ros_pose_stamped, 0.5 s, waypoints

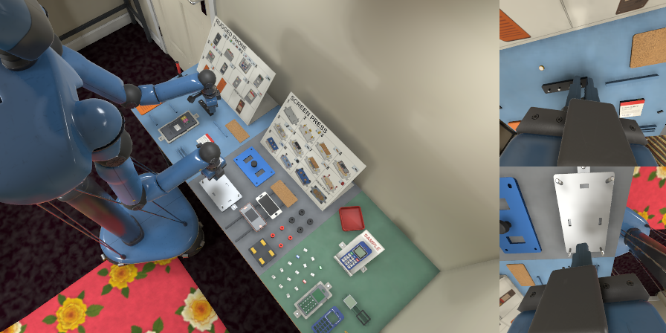R 367 -271 90, 0 0 -100, -99 -15 1, 0. L 565 42 34, 0 1 -100, -38 -93 0, 12. Base. Camera 151 -775 1407, 25 31 -92, 79 -62 0
right_pose: {position: {x: 0.3668, y: -0.2708, z: 0.0904}, orientation: {x: 0.760, y: -0.650, z: 0.000, w: 0.003}}
right_gripper: {position: 0.0000}
left_pose: {position: {x: 0.5648, y: 0.0418, z: 0.0342}, orientation: {x: -0.981, y: 0.193, z: 0.002, w: 0.002}}
left_gripper: {position: 0.0116}
base: {forward: 0.0000, left: 0.0000, turn_left: 0.000}

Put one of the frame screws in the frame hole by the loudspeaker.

right_pose: {position: {x: 0.3666, y: -0.2703, z: 0.0910}, orientation: {x: 0.759, y: -0.650, z: 0.000, w: 0.003}}
right_gripper: {position: 0.0004}
left_pose: {position: {x: 0.5648, y: 0.0418, z: 0.0262}, orientation: {x: -0.981, y: 0.192, z: 0.003, w: 0.001}}
left_gripper: {position: 0.0000}
base: {forward: 0.0000, left: 0.0002, turn_left: 0.000}
